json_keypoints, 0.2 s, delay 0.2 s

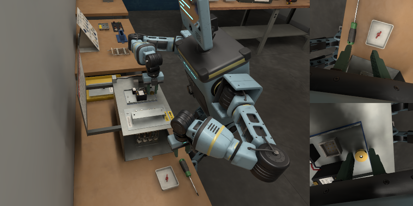R 338 -65 981, -1 0 -100, -100 4 1, 32. L 312 350 955, -14 0 -99, 99 5 -14, 42. Base. Camera 618 822 1715, -24 -71 -66, -96 27 6
{"right": {"points": [339.2, -64.9, 1100.8, 364.1, -66.1, 980.6, 311.9, -64.1, 981.1]}, "left": {"points": [329.2, 350.1, 1074.3, 342.9, 351.4, 951.1, 281.9, 348.0, 959.8]}, "base": [0.0, 0.0, 0.000]}

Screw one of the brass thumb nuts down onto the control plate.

{"right": {"points": [340.3, -65.2, 1100.9, 349.0, -66.8, 980.8, 329.2, -63.2, 981.0]}, "left": {"points": [329.4, 350.2, 1074.0, 343.0, 351.6, 950.8, 282.0, 348.2, 959.5]}, "base": [0.1, 0.0, 0.000]}
